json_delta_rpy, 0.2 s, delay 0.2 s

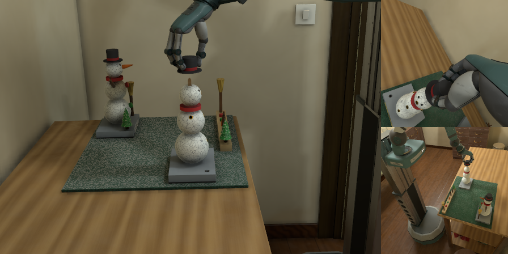R 487 263 281, 0 0 -100, 87 50 0, 28, tips 16 24 124, 21 67 125, 4 67 125. Base. Camera 467 1360 517, 2 -94 -34, -100 -1 -3

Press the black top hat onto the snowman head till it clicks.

{"arm": {"position": {"x": 0.8, "y": 1.0, "z": -13.8}, "rotation": {"roll": 0.2, "pitch": -0.5, "yaw": 0.6}, "grip": 0.14}}
